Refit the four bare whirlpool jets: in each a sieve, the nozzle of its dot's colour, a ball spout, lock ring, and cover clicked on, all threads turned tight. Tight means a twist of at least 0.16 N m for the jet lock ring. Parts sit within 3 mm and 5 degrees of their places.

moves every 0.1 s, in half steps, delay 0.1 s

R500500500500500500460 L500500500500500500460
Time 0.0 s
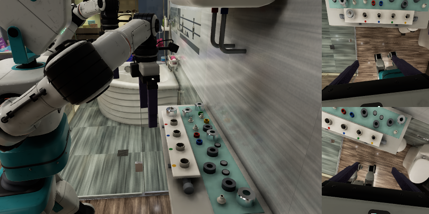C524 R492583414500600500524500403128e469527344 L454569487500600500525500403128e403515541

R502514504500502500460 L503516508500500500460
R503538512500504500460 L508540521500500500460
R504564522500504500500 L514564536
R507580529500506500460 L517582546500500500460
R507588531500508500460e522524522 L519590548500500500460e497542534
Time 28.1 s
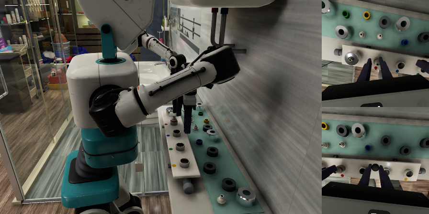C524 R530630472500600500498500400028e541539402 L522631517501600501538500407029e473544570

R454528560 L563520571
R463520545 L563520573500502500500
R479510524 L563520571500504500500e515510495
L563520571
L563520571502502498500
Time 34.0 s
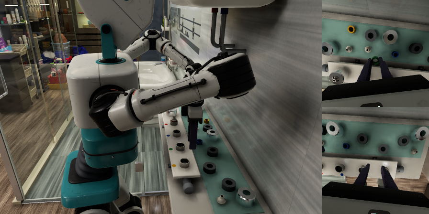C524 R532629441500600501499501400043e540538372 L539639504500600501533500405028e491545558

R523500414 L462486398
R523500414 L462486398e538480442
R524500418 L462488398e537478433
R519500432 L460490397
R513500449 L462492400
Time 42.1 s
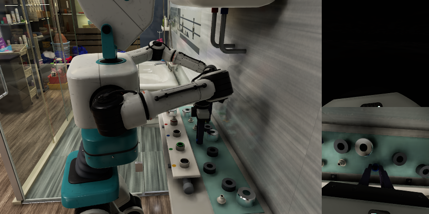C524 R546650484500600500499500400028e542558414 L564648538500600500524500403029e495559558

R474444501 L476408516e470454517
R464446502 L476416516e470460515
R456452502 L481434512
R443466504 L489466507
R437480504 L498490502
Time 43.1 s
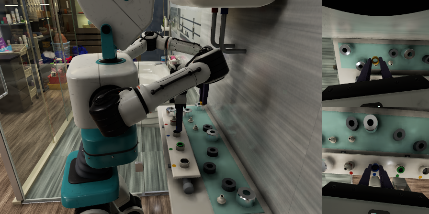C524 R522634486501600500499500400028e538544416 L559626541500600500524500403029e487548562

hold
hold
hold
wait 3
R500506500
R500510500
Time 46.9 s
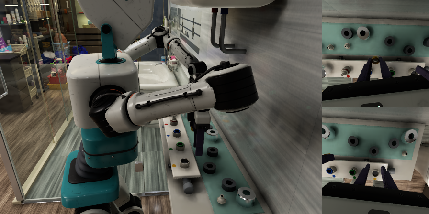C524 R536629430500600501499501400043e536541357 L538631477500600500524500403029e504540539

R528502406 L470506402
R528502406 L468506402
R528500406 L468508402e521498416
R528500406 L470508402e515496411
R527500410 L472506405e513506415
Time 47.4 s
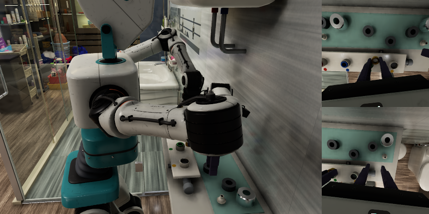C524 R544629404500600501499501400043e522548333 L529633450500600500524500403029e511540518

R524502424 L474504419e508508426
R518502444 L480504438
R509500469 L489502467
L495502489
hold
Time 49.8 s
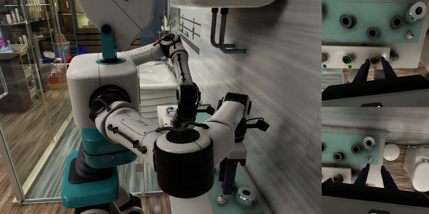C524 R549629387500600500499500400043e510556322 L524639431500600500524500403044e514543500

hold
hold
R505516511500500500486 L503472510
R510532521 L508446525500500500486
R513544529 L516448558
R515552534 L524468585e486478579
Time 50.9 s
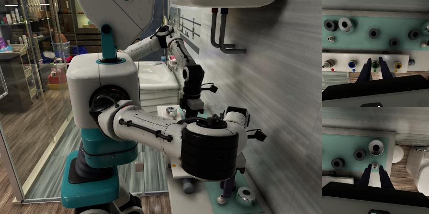C524 R553643395500600500499500400029e521556330 L533630462500600499524499403030e508538528

L530516604
L530516604e467512565
L530516604502500500500
L530516602
L530518604
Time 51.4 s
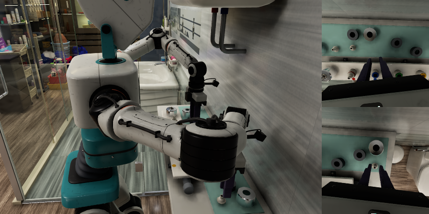C524 R553643395500600500499500400029e521556330 L540633488500600499524499403030e500543547

L530522604
L528524597e472520537
L522532577e481516524
L517534554
R500500500 L509522529
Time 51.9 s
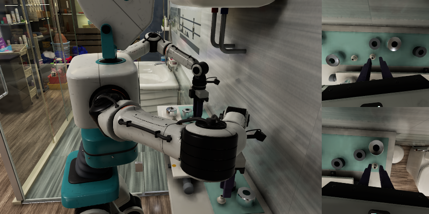C524 R553643395500600500499500400029e521556330 L547640514500600499524499403030e492549559

L503508508
hold
hold
hold
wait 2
R498502502 L500502500
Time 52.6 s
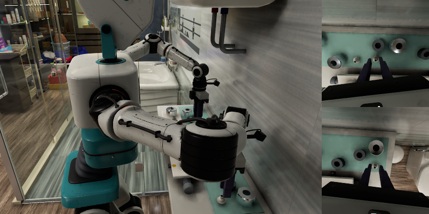C524 R553643395500600500499500400029e521556330 L548643518500600500524500403030e491551560

R498512502 L498512500
R500522502 L498522500
R500526500 L500524500
R500524498 L502522500
R500516500 L500518500
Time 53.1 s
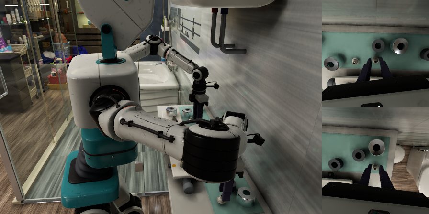C524 R553647396500600500499500400029e522557331 L548647518500600500524500403030e492552560

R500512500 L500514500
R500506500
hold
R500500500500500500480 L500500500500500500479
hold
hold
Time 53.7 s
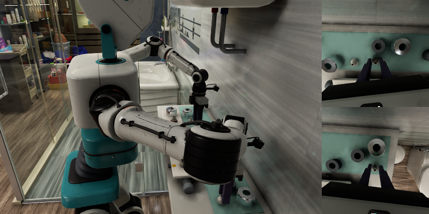C524 R553650396500600500499500400029e523558331 L548650518500600500524500403030e493554560

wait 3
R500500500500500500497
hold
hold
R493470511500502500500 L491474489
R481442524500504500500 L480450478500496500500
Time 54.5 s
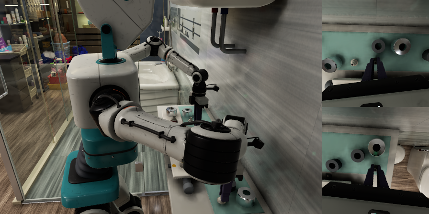C524 R553650396500600500499500400011e523558331 L548650518500600500524500403011e493554560

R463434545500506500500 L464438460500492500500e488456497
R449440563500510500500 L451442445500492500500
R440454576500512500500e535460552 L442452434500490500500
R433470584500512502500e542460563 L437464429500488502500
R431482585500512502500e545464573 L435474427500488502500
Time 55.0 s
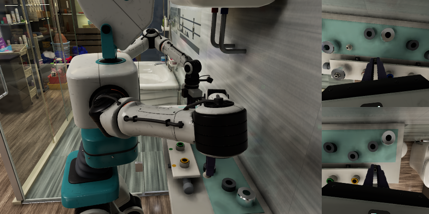C524 R541634411501600500490500400011e527550338 L536634504501600500532500405011e490544559

R433488584502512502500e542468583 L435484425500488502500
R442492573502510500500 L444492436498490500500
R454496560502508500500 L459496452498492500500
R472500533 L477498473
hold
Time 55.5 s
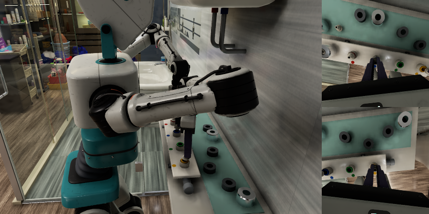C524 R525631430501600499481499402011e537542359 L522631487501600500540500408011e493538552

hold
hold
hold
hold
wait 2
R502504500 L500506500
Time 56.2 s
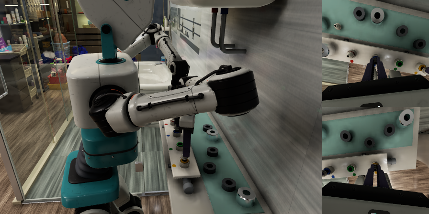C524 R525631431500600500481500402011e538542360 L521631487500600500540500408011e494538552

R502510500 L500510500
R500514500 L500514500
R500514500 L500514500
R500510500 L500510500
hold
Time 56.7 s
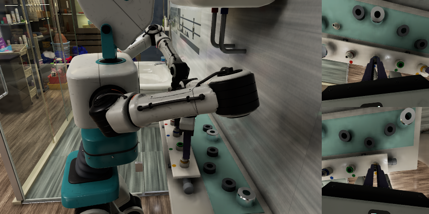C524 R525634431500600500481500402011e538544360 L521634487500600500540500408011e494539552

L500502500
R500500500
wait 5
R500500498
L502500498
hold
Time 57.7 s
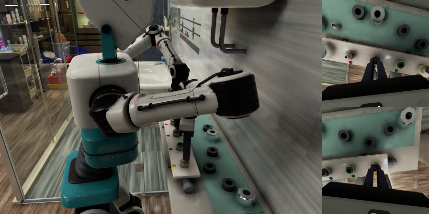C524 R525634430500600500481500402011e539544360 L521634487500600500540500408011e495539552

hold
hold
R500500500500502500500
R500500500500514500500 L500500500500506500500
R500500500500526498500 L500500500500514500500
R500500500500520498500 L500500500500518500500
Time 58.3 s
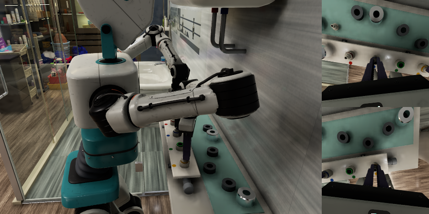C524 R525634430500600500474500403011e538544360 L522634487500600500537500407011e495540551

L500500500500518500500
hold
hold
L500500500500500500500
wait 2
L500500500500502500500
L500500500500504500500
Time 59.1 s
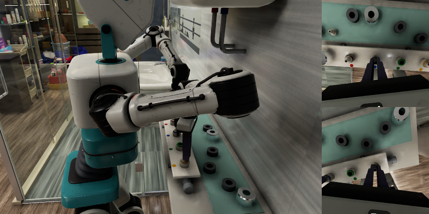C524 R525634430501600500468500405011e538544360 L522635487500600500528500404011e495540552

hold
L500500500500502500500
hold
hold
hold
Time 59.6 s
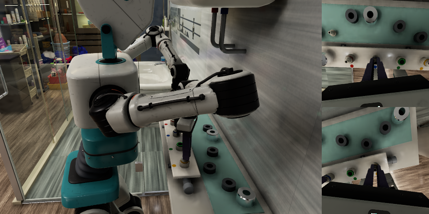C524 R525634430501600500468500405011e538544360 L522635487500600500526500403011e495540552

R500500500500500500518 L500500500500500500518
hold
hold
hold
hold
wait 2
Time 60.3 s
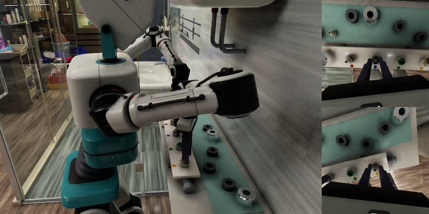C524 R525635430501600500468500405029e538544360 L522635487500600500526500403029e495540552

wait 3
R513486495500496500534 L501478506
R527476487500492500500 L508462519e479480512
R553492473500488500500 L519476546
R576516466500484500500 L531502572
R586530461498480502500e490524463 L538518582
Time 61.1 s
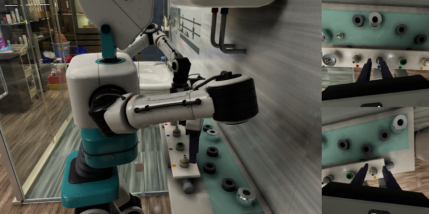C524 R534633426501600500475501403063e536544355 L524630494500600500525500403029e491538555

R587532459498480500500 L538524584
R587532459500480500500 L536524584
R584530460500480500500 L536524584502502500500
R570526465500482498500 L538524582e480520522
R553520473500486498500 L536526582e484516516
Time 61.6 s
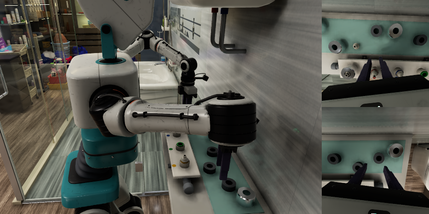C524 R557641415499600500493500400063e534552347 L535636517499600500525500403029e483546565

R529510487 L536524582e486518515
L536524580e489520513
L529520567e495518508
L523514551e498510504
L513508527
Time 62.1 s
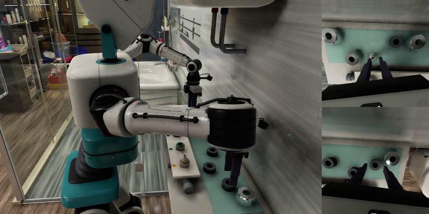C524 R562643413500600500498500400063e534554346 L543642537499600500525500403029e480551569

R500500500
hold
hold
hold
hold
R500504500 L500502500
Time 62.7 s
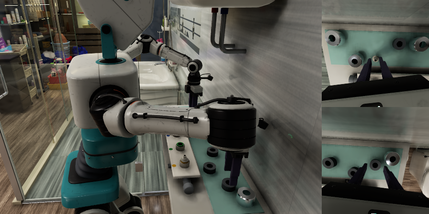C524 R562643413500600500498500400063e534554346 L545643539500600500525500403029e480552569

R500520500 L500512500
R500536500 L500522500
R500540500 L500526500
R500534500 L500522500
R500524500 L500516500
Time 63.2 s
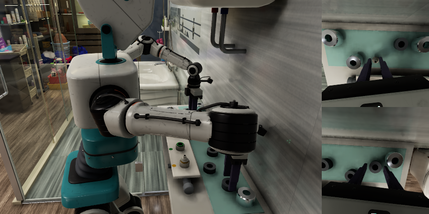C524 R562650413500600500498500400063e535556347 L545647539500600500525501403029e481554569

R500516500 L500512500
L500508500
hold
hold
R500500500500500500478 L500500500500502500480
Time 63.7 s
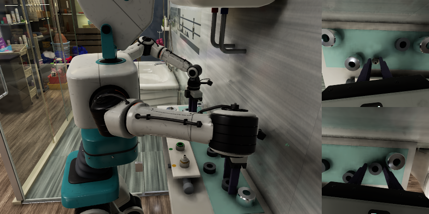C524 R562653413500600500498500400063e536558348 L545650539500600500525500403029e481555569

hold
hold
hold
hold
hold
R494470501e496480500 L494476481500498500497
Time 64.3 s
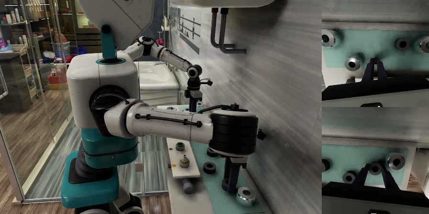C524 R562653413500600500498500400048e536558348 L545650539500600500524501403011e481555569

R486438503500500500490 L488454459
R478414504 L481448434500496500500
R471408505 L477454411500494500500e514466481
R475416506 L474460401500494500500e523466474
R479434504 L472466399500494500500e527466469
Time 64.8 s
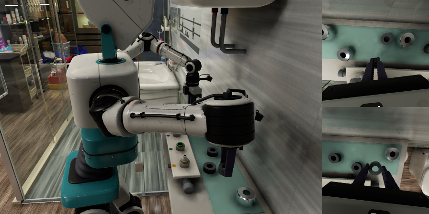C524 R557634414501600501498501400048e533551345 L540638523500600501527501404011e482549567

R488464503 L472472399498494502500
L474474397498494502500
L472478397500492500500
L473480395498492500500e540472444
R500500500 L473486395498494500500
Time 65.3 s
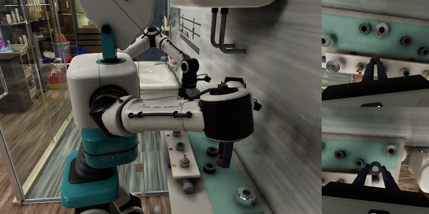C524 R555627414500600500498500400048e531547344 L533631495500600501534501406011e492542556

L473494395498494502500
L473500395498494500500
L472506397498494500500e540488420
L475506411500494500500
L481504430
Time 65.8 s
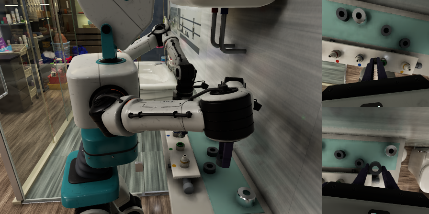C524 R555627414500600500498500400048e531547344 L525631466500600501539501408011e504536535

L490502461498498500500
hold
hold
hold
hold
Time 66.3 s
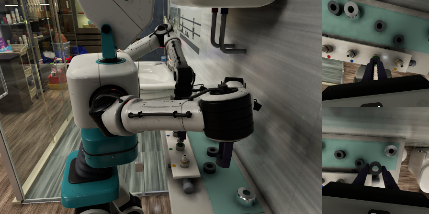C524 R555627414500600500498500400048e531547344 L523631459500600500541500409011e507536527

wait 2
L500506500
L500512500
L500514500
L502514500
L500510500
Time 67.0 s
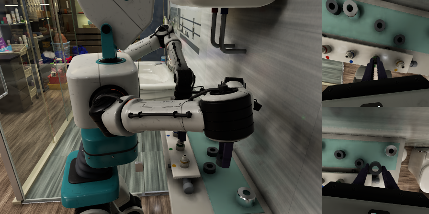C524 R555627414500600500498500400048e531547344 L523633459500600500540500409011e508537527

L500504500
L500502500
hold
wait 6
L500500502
hold
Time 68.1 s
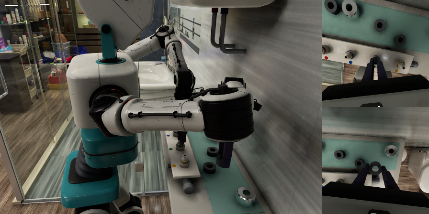C524 R555627414500600500498500400048e531547344 L523634459500600500540500409011e508538527

hold
hold
L500500500500498500500
L500500500500492500500
L500500500500484500500
L500500500500480502500
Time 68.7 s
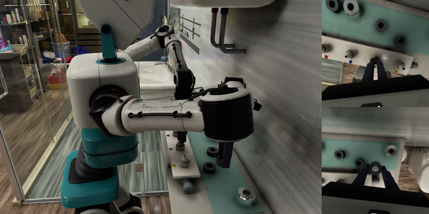C524 R555627414500600500498500400048e531547344 L523634460500600500544500410011e508538527

L500500500500482502500
L500500500500490500500
L500500500500496500500
hold
hold
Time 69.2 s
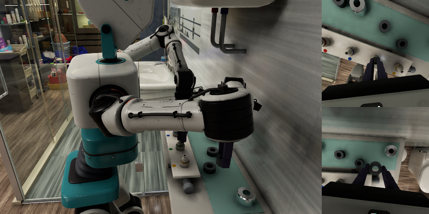C524 R555627414500600500498500400048e531547344 L523634460499600500554500416011e508537527

hold
L500500500500504500500
L500500500500506500500
hold
hold
hold
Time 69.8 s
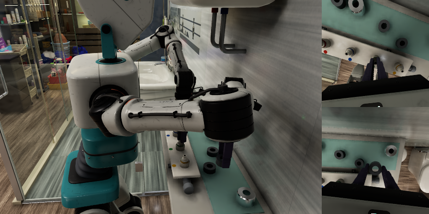C524 R555627414500600500498500400048e531547344 L523635460499600500552500414011e508538527

hold
hold
L500500500500500500518
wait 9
L500500500500500500480
hold
hold
hold
hold
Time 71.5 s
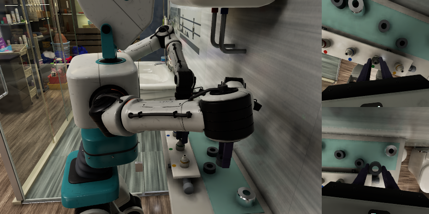C524 R555627414500600500498500400048e531547344 L523635460499600500552500414029e508538527

hold
hold
L500500500500500500497
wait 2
L500500500500496502500
L500500500500494502500
hold
L500500500500498500500
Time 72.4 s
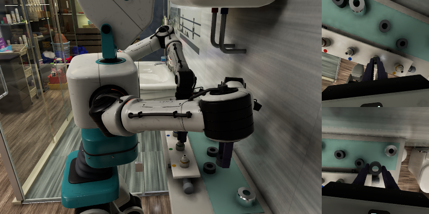C524 R555627414500600500498500400048e531547344 L523635460498600500554501416011e508538527

hold
hold
hold
L500500500500500500518
hold
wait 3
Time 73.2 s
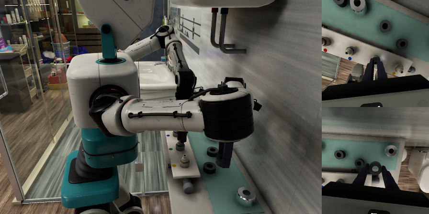C524 R555627414500600500498500400048e531547344 L523635460498600500554501416015e508538527

hold
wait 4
L508484501500502500534
L522472502500504500500
L548488505500510498500e500500500
L571514509500514498500e511522493
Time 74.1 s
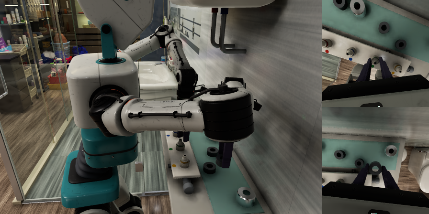C524 R555627414500600500498500400048e531547344 L526631460498600500553501415029e508537528

L583530511500516500500e519538490
L585534511500518500500e522544486
L583534511500518498500e520544484
L579534510500516498500e516538480
L567528509500514498500
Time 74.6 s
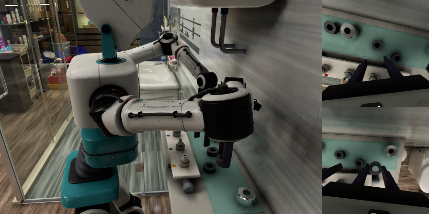C524 R555627414500600500498500400048e531547344 L547638462498600500540501408063e512547524

L550520505500510496500
L526512503
L508504501500502498500
hold
hold
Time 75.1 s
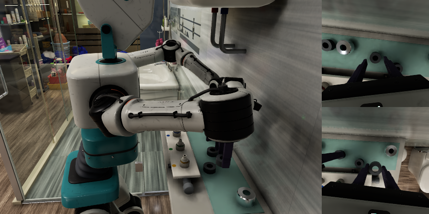C524 R555627414500600500498500400048e531547344 L558643464500600500532500405063e515553521

hold
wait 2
L500502500
L500518500
L500536500
L500542500
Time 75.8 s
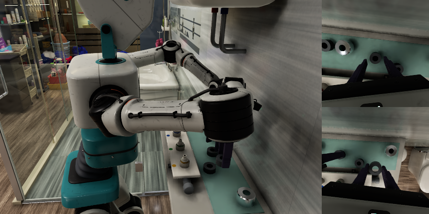C524 R555627414500600500498500400048e531547344 L558646464500600500532500405063e515553521

L500536500
L500524500
L502514500
hold
L500502500
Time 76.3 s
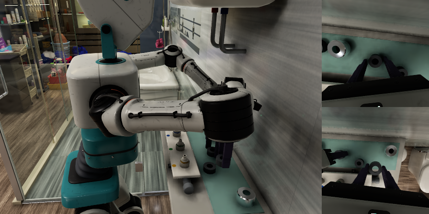C524 R555627414500600500498500400048e531547344 L558653464500600500532500405063e516558520

L500500500500500500478
hold
hold
hold
hold
hold
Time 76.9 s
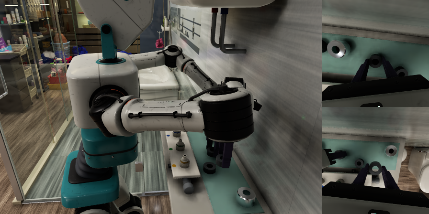C524 R555627414500600500498500400048e531547344 L558653464500600500532500405048e516559520

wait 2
R479498512 L487474509500500500490
R455498524 L470446517e485454533
R436494534 L451432529e475440548
R426494539 L434430537e466440561
R421496542 L425432543e457444566
